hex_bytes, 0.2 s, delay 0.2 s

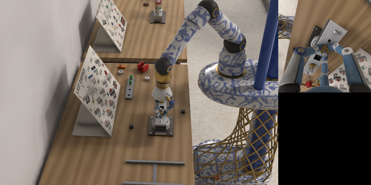R 83 1156 1400, -2 100 0, -100 -2 7, 18, tips 0 -17 146, 15 9 146, -15 9 146. Base. Camera 2142, -1 60 80, 100 2 0

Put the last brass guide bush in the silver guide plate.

800800800800800800F6280075A8468E687688172087B881800800800
